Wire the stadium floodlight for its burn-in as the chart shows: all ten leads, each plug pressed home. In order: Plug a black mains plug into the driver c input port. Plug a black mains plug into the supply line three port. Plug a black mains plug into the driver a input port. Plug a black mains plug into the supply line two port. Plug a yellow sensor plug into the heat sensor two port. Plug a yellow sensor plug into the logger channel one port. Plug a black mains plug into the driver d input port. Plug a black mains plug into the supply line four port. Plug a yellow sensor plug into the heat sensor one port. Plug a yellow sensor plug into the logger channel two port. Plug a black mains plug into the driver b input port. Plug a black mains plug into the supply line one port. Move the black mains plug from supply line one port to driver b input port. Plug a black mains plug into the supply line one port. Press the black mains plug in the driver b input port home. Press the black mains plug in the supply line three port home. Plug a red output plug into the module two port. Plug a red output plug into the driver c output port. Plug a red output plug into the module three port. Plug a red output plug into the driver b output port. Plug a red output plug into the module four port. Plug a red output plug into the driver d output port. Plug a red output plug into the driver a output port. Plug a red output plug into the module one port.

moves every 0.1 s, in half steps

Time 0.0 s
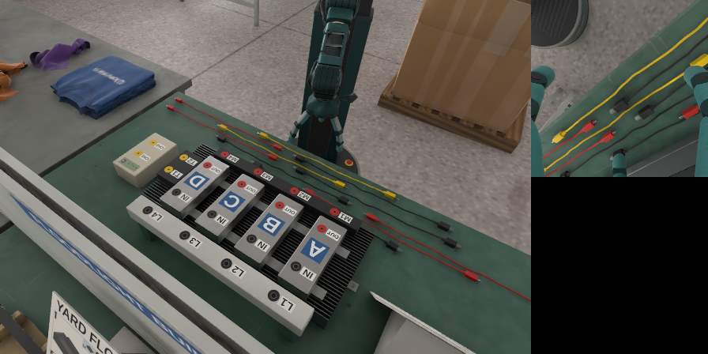C547 R544669451500600500473500404148t500416653i573542653m427542653e555586493

hold
R482492491496504502500t500506500i495497500m505497500
R457478478490510506500t500512500i490494500m510494500
R427462467486516509500t500511500i490494500m510494500
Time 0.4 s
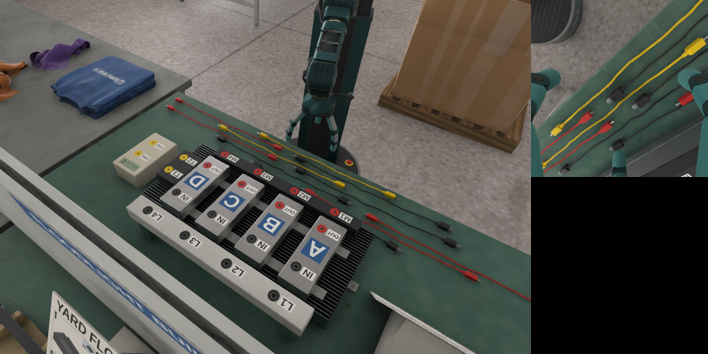C547 R539666447497600496469495405134t500425653i565538653m435538653e553586493

R409448462482522511500t500509500i491495500m509495500
R400438458480524511500t500506500i491495500m509495500
R397432462478524511500t500505500i491495500m509495500
R397426464478522511500t500505500i491495500m509495500
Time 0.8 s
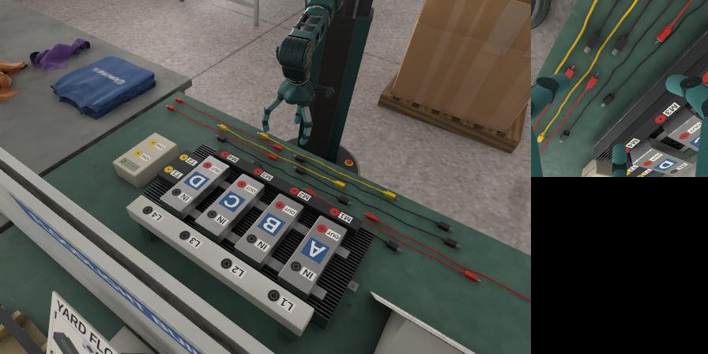C547 R518653439488598482454478414112t500433653i555532653m445532653e544582493

R397424468479522513500t500507500i491495500m509495500
R401424470479522513500t500508500i491495500m509495500
R411430474482520511500t500508500i490494500m510494500
R423438479484516509500t500508500i490494500m510494500
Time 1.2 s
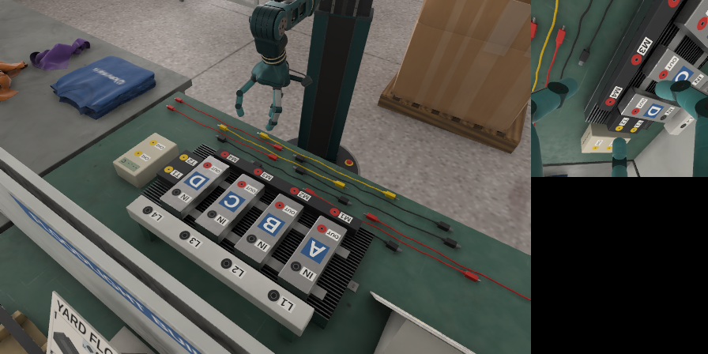C547 R498638432477593471445463425090t500442653i544525653m456525653e535574493

R439448484486514507500t500508500i490494500m510494500
R460466490490510506500t500508500i490494500m510494500
R482484495t500508500i489494500m511494500
Rt500511500i489494500m511494500
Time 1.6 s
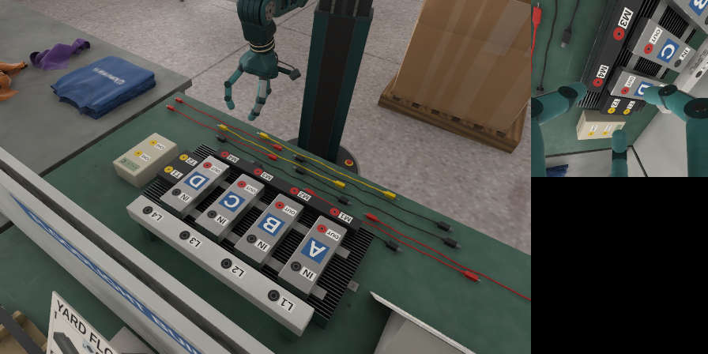C547 R490632430472590467442457431065t500452653i532518653m468518653e531570493

Rt500512500i489493500m511493500
Rt500513500i489493500m511493500
Rt500513499i494497499m506497499
Rt500513499i495497499m505497499
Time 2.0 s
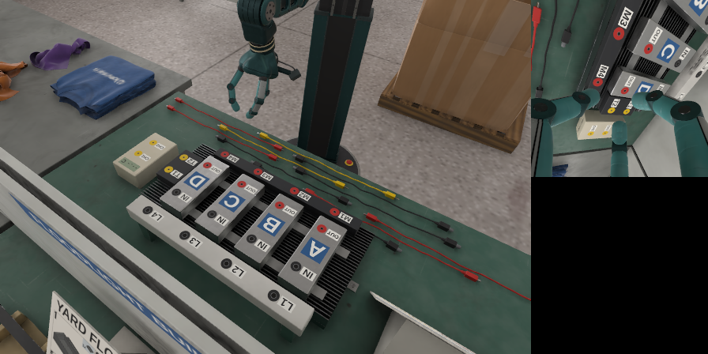C547 R490632430472590467442457431037t500468653i521512653m479512653e531570493

Rt500508499i496498498m504498498 B504500501
Rt500513495i480489490m520489490 B512500503
Rt500502500i499500500m501500500 B522500507
Rt500502501 B532500510
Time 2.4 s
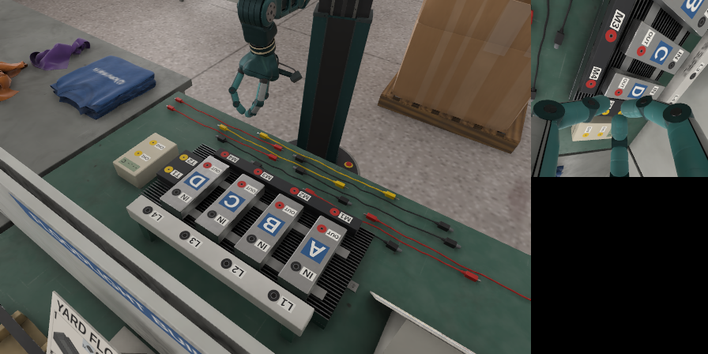C547 R491631425473590466443457430016t500478650i512507649m488507649e530570489

Rt500498502i507504504m493504504 B541501513
Rt500513494i484491491m516491491 B550501516
Rt500500501i502501501m498501501 B557501517
Rt500498502 B563501517
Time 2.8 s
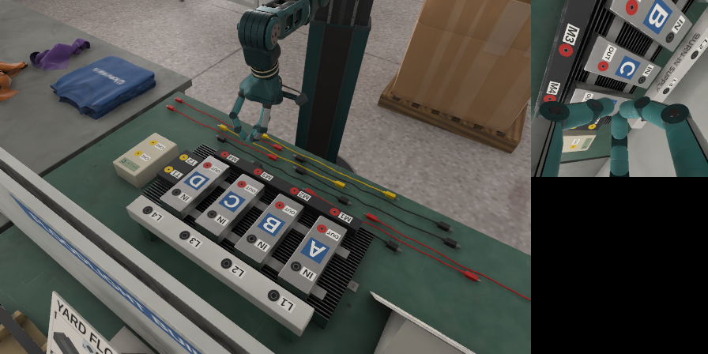C547 R493632399474590466446457428011t500482650i510506649m490506649e529570468

R500500498 B567501520
B570501521
B572501522
R502500498 B572502522
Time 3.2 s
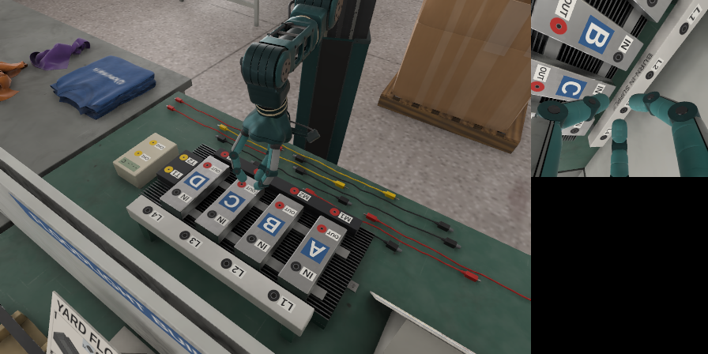C547 R497632366476590464450457424027t500478653i518511652m481511652e529570437

B570502522
B566501519
R500498504 B562501516
B557501517
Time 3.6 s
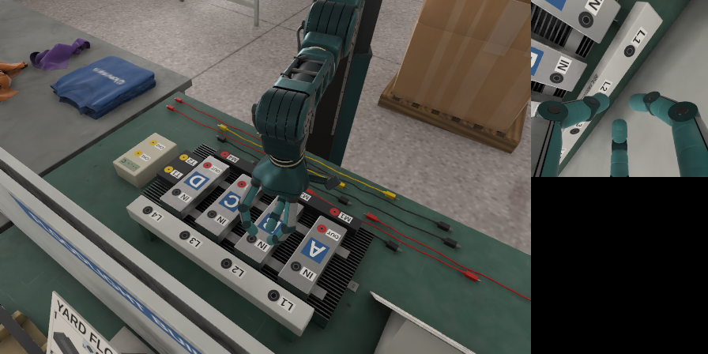C547 R503632335478590463455457422027t500478653i519511652m481511652e531570407

B549501515
B540501511
B531500508
B522500506
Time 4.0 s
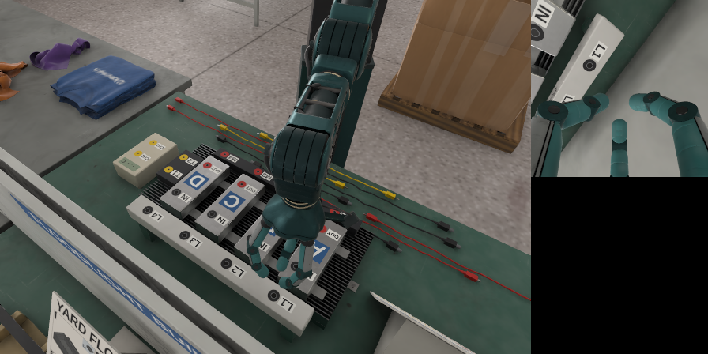C547 R507632317479590463457457420027t500478653i519511652m481511652e533570389

B511500503
B503500498
B500500486
B500500471
